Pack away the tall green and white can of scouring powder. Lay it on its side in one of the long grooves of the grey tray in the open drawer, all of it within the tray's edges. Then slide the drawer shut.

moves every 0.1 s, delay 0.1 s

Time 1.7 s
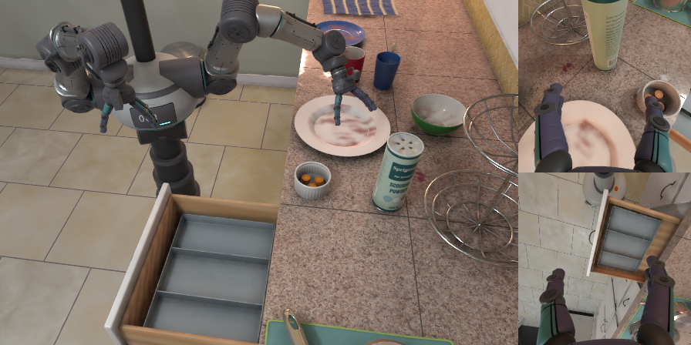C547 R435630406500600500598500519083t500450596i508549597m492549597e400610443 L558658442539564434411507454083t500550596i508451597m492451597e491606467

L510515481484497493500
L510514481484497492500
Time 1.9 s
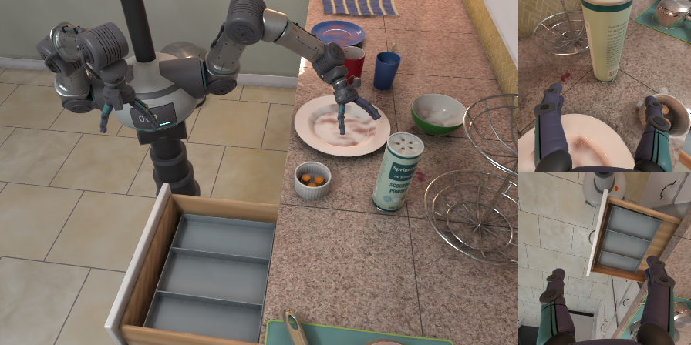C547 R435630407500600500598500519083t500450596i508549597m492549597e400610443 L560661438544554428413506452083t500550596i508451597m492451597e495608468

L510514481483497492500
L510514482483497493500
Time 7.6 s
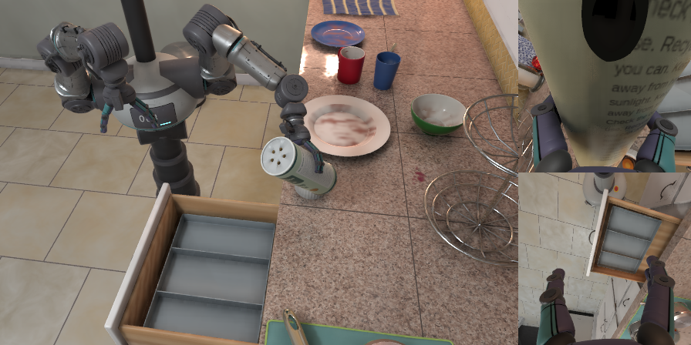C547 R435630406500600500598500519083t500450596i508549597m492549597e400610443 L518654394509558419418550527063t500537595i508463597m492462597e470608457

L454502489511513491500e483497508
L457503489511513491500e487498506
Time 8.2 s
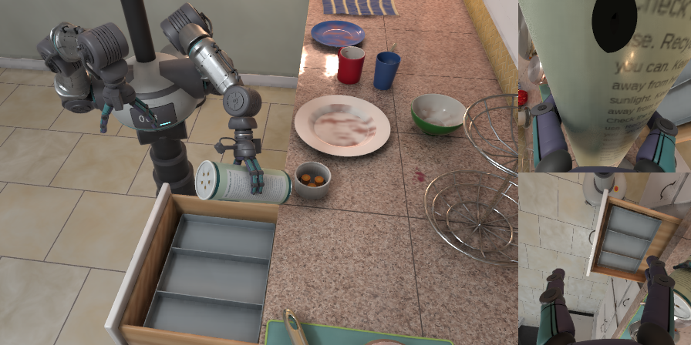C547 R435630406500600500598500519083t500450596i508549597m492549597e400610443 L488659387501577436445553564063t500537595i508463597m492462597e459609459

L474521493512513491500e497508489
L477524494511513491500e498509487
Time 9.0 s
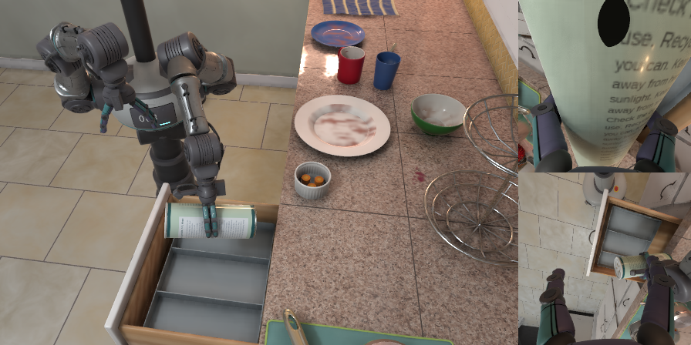C547 R435630406500600500598500519083t500450596i508549597m492549597e400610443 L471683383503593464485536592063t500537596i508463597m492462597e458619447

L494540499511513492500e504526481
L496539499511512493500e505528482
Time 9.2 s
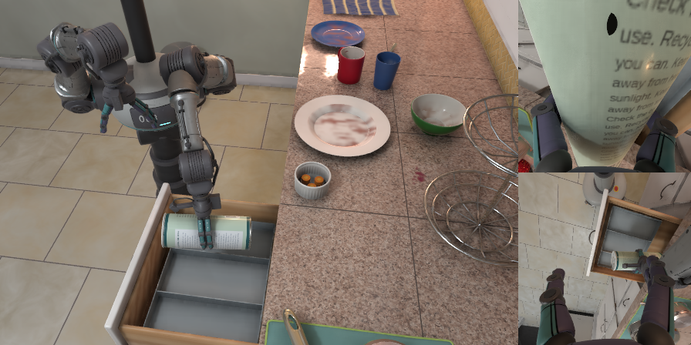C547 R435630406500600500598500519083t500450596i508549597m492549597e400610443 L469694382508596473500527596063t500537596i508463597m492462597e459627441

L497534500509510494500e505526485
L498526500507507495500e504521489
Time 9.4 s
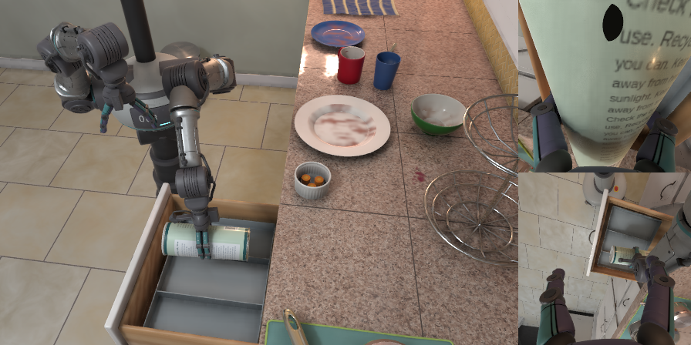C547 R435630406500600500598500519083t500450596i508549597m492549597e400610443 L468701382510597479507521598063t500537596i508463597m492462597e460630439

L499513501504504497500
hold
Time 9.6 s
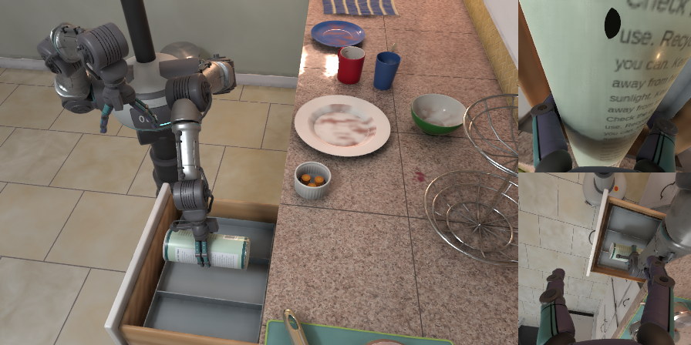C547 R435630406500600500598500519083t500450596i508549597m492549597e400610443 L468707382513598483514515598063t500537596i508463597m492462597e461635436

hold
hold
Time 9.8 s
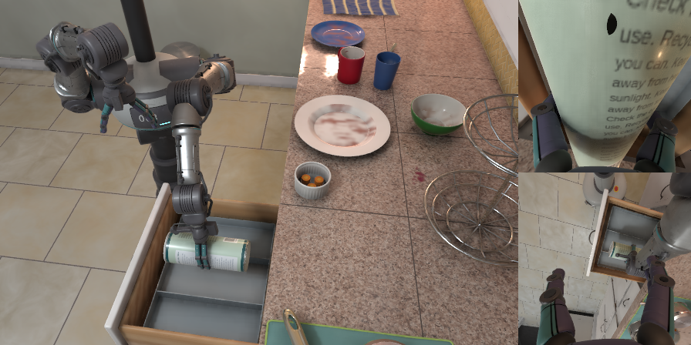C547 R435630406500600500598500519083t500450596i508549597m492549597e400609443 L468708382514598484515514598063t500537596i508463597m492462597e461636436

L500498500
hold
L500504500
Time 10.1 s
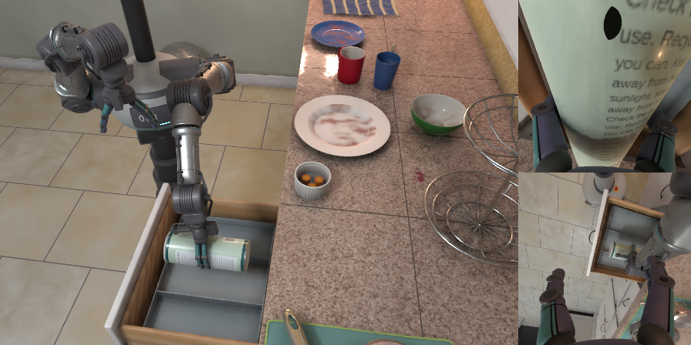C547 R435630406500600500598500519083t500450596i508549597m492549597e400610443 L468708382513598484515514598063t500537596i508463597m492462597e461636436

L500514500e506510495
L500525500e508517493
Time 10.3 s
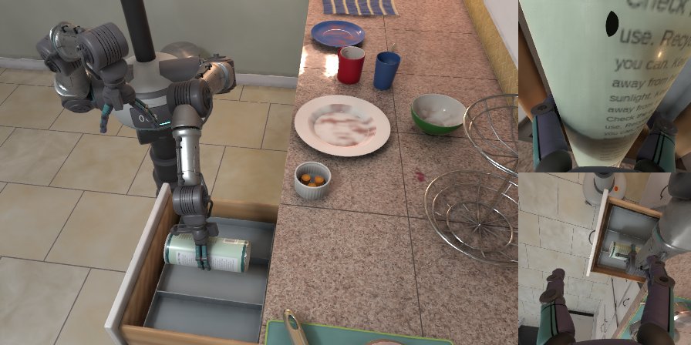C547 R435630406500600500598500519083t500450596i508549597m492549597e400610443 L468710382514598484515514598063t500537596i508463597m492462597e461637436

L500534501e509524491
L500537501e506528492
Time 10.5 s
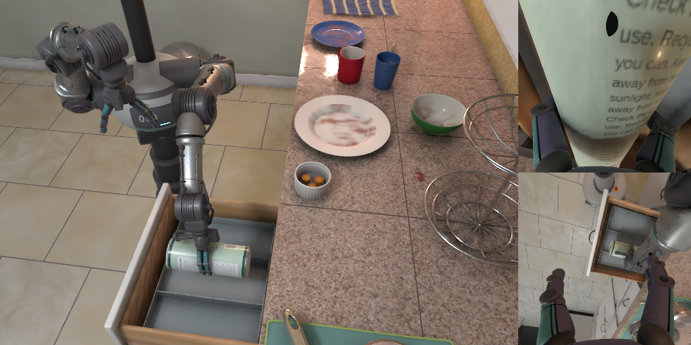C547 R435630406500600500598500519083t500450596i508549597m492549597e400610443 L468717382513598484515514598063t500537596i508463597m492462597e463641434

L500533501e504527494
L499526500e503522497
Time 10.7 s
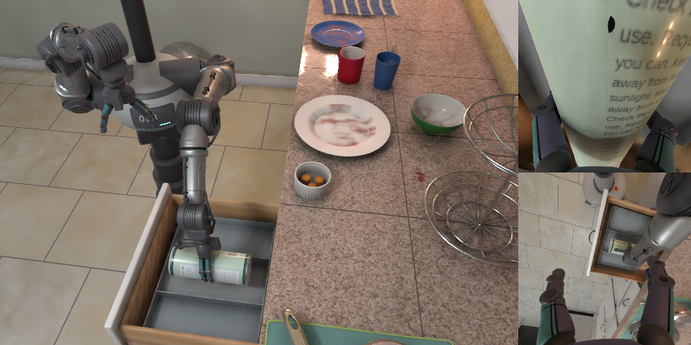C547 R435630406500600500598500519083t500450596i508549597m492549597e400610443 L468726382513598484515513598063t500537596i508463597m492462597e464647433

L499517500
L500511501
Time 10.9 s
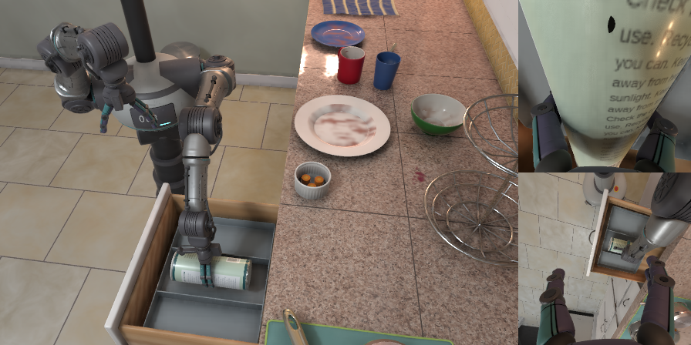C547 R435630406500600500598500519083t500450596i508549597m492549597e400610443 L468731382513598484515514598063t500537596i508463597m492462597e465652432

L500508501
L500505500
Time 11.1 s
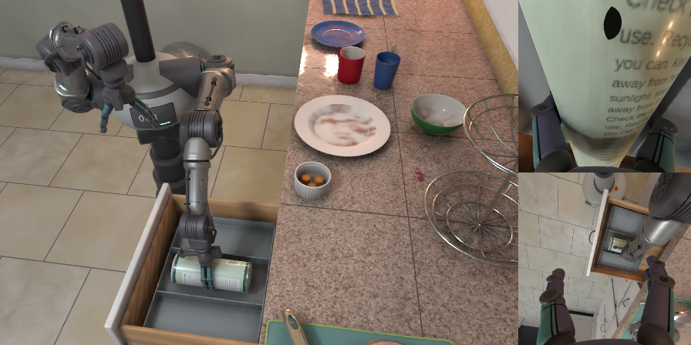C547 R435630406500600500598500519083t500450596i508549597m492549597e400609443 L468734382513598484515514598063t500537596i508463597m492462597e465655431

hold
hold
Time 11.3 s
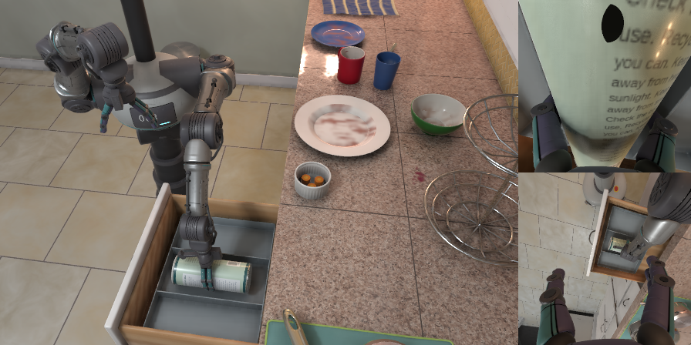C547 R435630407500600500598500519083t500450596i508549597m492549597e400609443 L468734382513598484515514598062t500537595i508463597m492462597e465656431

Lt500472496i500524498m500524498
Lt500490501i500508501m500508501
L500499501t500501500i500500501m500500501
Lm500500501
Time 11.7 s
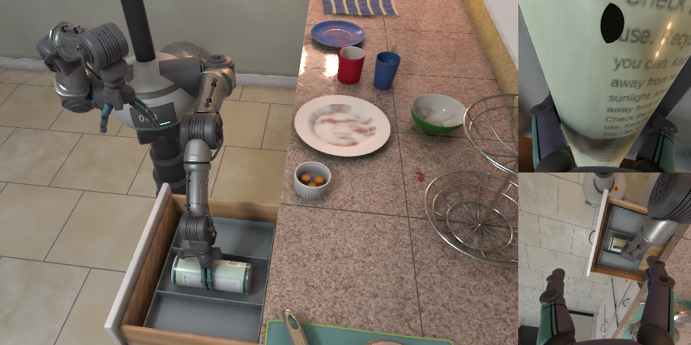C547 R435630406500600500598500519083t500450596i508549597m492549597e400609443 L468734382513598484515514598064t500537595i508462596m492461597e465656431

Lt500501500i500501500
Li500501500m500501500
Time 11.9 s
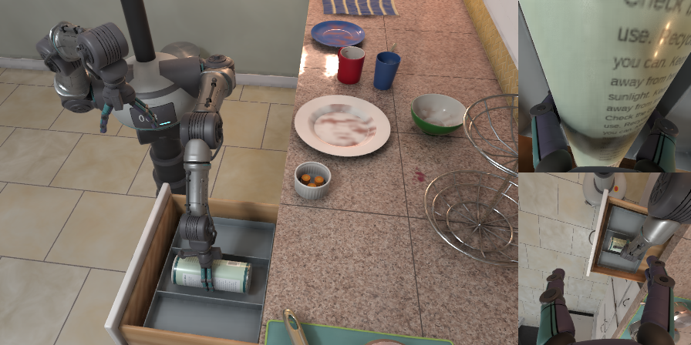C547 R435630406500600500598500519083t500450596i508549597m492549597e400609443 L468734382513598484515514598068t500539595i508460597m492460597e465656431

Lt500502500i500498500m500498500
Lt500507500i500494500m500494500
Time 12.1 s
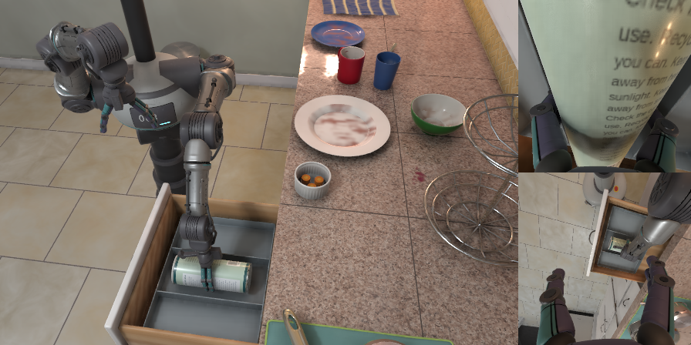C547 R435630406500600500598500519083t500450596i508549597m492549597e400609443 L468734382513598484515514598069t500540595i508460597m492459597e465656431

Lt500508500i500492500m500493500
Lt500505501i500496500m500496500
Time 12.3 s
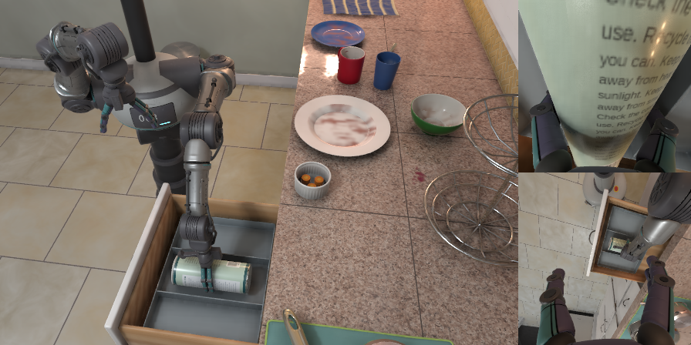C547 R435630406500600500598500519083t500450596i508549597m492549597e400609443 L468734382513598484515514598079t500545595i508455597m492454597e465656431

L500498500
L498486502t500499500
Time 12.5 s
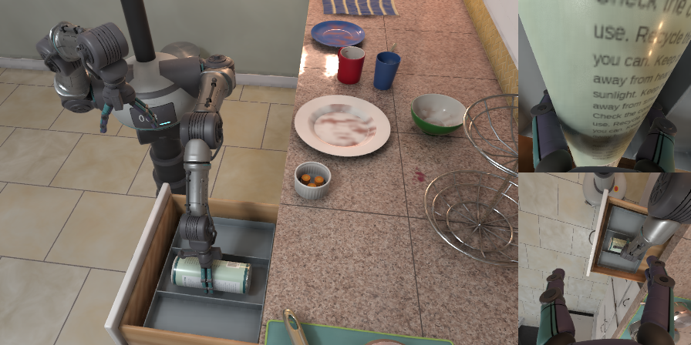C547 R435630406500600500598500519083t500450596i508549597m492549597e400609443 L468734382513598484515514598083t500547596i508453597m492453597e465656431

L496472504t500499500i500501500
L496460505i500501500m500501500e501462506
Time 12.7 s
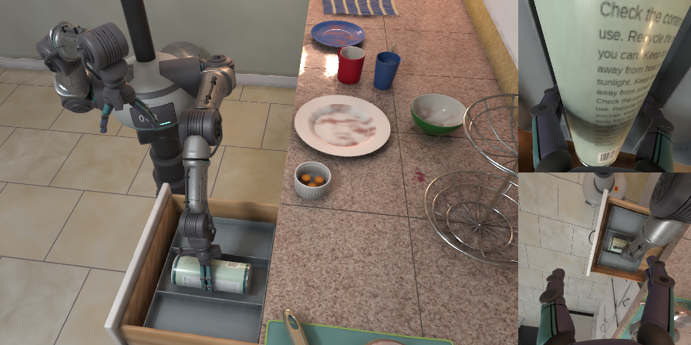C547 R435630406500600500598500519083t500450596i508549597m492549597e400609443 L468730383513598484515514598081t500546596i508454597m492453597e465654432

L497453504500500499500m500502500e505461508
L496449503501499499500e503462512
